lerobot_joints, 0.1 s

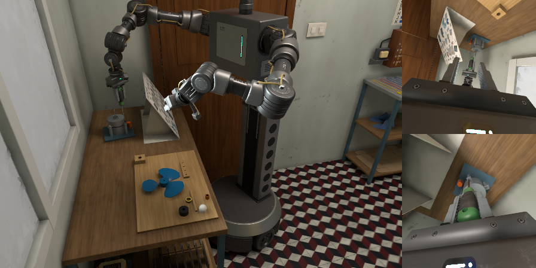R joints 106 30 -128 82 -63 17 -152, 596 -322 231, 0 0 -100, 92 40 0, 33. L joints 71 42 -63 102 -63 17 61, 531 114 326, 0 -78 -62, 100 0 0, 40. Torso joints 849. Base. Camera 1038 1063 842, -48 -71 -52, -82 57 -2
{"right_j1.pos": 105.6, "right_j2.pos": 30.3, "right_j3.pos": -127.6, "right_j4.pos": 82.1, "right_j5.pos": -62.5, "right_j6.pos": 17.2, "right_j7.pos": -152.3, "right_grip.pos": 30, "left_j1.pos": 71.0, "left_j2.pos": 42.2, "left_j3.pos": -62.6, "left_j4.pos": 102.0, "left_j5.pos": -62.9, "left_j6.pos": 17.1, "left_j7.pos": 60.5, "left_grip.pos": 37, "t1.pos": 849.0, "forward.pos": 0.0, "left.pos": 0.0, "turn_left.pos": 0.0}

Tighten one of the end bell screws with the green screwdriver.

{"right_j1.pos": 105.0, "right_j2.pos": 30.3, "right_j3.pos": -127.3, "right_j4.pos": 81.6, "right_j5.pos": -62.6, "right_j6.pos": 16.9, "right_j7.pos": -150.6, "right_grip.pos": 18, "left_j1.pos": 71.0, "left_j2.pos": 42.2, "left_j3.pos": -62.6, "left_j4.pos": 102.0, "left_j5.pos": -62.9, "left_j6.pos": 17.1, "left_j7.pos": 60.5, "left_grip.pos": 37, "t1.pos": 849.0, "forward.pos": -0.3, "left.pos": 0.0, "turn_left.pos": 0.0}
